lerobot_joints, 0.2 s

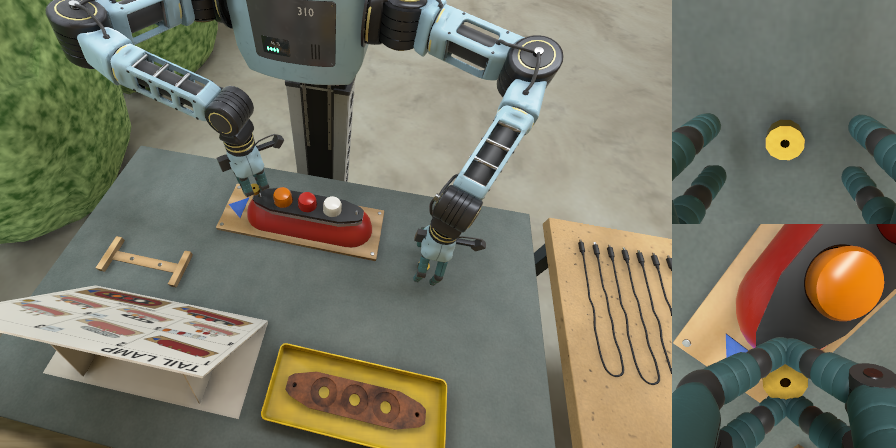R joints 99 25 -105 109 -87 77 -140, 397 -33 943, 1 0 -100, 73 68 1, 0, tips 20 -2 130, 19 4 130, -19 4 130, -19 -2 130. L joints 92 73 -113 96 -92 69 25, 449 402 857, 0 0 -100, 100 2 0, 76, tips 18 46 131, 19 -46 131, -19 -46 131, -19 46 131. Torso joints 711. Base. Camera 834 261 1570, -52 -11 -85, -23 97 1
{"right_j1.pos": 98.6, "right_j2.pos": 24.6, "right_j3.pos": -104.9, "right_j4.pos": 109.2, "right_j5.pos": -86.7, "right_j6.pos": 76.7, "right_j7.pos": -139.7, "right_grip.pos": 0, "right_thumb_x.pos": 19.5, "right_thumb_y.pos": -1.7, "right_thumb_z.pos": 129.7, "right_index_x.pos": 18.6, "right_index_y.pos": 4.1, "right_index_z.pos": 130.2, "right_middle_x.pos": -18.6, "right_middle_y.pos": 4.2, "right_middle_z.pos": 129.5, "right_ring_x.pos": -18.6, "right_ring_y.pos": -1.6, "right_ring_z.pos": 129.9, "left_j1.pos": 91.7, "left_j2.pos": 72.5, "left_j3.pos": -113.2, "left_j4.pos": 96.1, "left_j5.pos": -91.7, "left_j6.pos": 68.5, "left_j7.pos": 24.7, "left_grip.pos": 68, "left_thumb_x.pos": 18.5, "left_thumb_y.pos": 46.3, "left_thumb_z.pos": 131.0, "left_index_x.pos": 18.6, "left_index_y.pos": -45.8, "left_index_z.pos": 131.1, "left_middle_x.pos": -18.6, "left_middle_y.pos": -46.0, "left_middle_z.pos": 131.0, "left_ring_x.pos": -18.6, "left_ring_y.pos": 46.4, "left_ring_z.pos": 130.9, "t1.pos": 711.1, "forward.pos": 0.0, "left.pos": 0.0, "turn_left.pos": 0.0}

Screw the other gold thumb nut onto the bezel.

{"right_j1.pos": 97.8, "right_j2.pos": 23.3, "right_j3.pos": -105.3, "right_j4.pos": 109.7, "right_j5.pos": -87.6, "right_j6.pos": 75.9, "right_j7.pos": -154.8, "right_grip.pos": 0, "right_thumb_x.pos": 18.5, "right_thumb_y.pos": 4.7, "right_thumb_z.pos": 126.6, "right_index_x.pos": 18.6, "right_index_y.pos": -7.9, "right_index_z.pos": 124.8, "right_middle_x.pos": -18.6, "right_middle_y.pos": -5.5, "right_middle_z.pos": 125.2, "right_ring_x.pos": -18.6, "right_ring_y.pos": 8.8, "right_ring_z.pos": 124.4, "left_j1.pos": 91.6, "left_j2.pos": 72.5, "left_j3.pos": -113.3, "left_j4.pos": 96.2, "left_j5.pos": -91.9, "left_j6.pos": 68.3, "left_j7.pos": 24.9, "left_grip.pos": 68, "left_thumb_x.pos": 18.5, "left_thumb_y.pos": 46.2, "left_thumb_z.pos": 131.0, "left_index_x.pos": 18.6, "left_index_y.pos": -45.9, "left_index_z.pos": 131.1, "left_middle_x.pos": -18.6, "left_middle_y.pos": -45.9, "left_middle_z.pos": 131.0, "left_ring_x.pos": -18.6, "left_ring_y.pos": 46.8, "left_ring_z.pos": 130.9, "t1.pos": 711.3, "forward.pos": 0.0, "left.pos": 0.0, "turn_left.pos": 0.0}
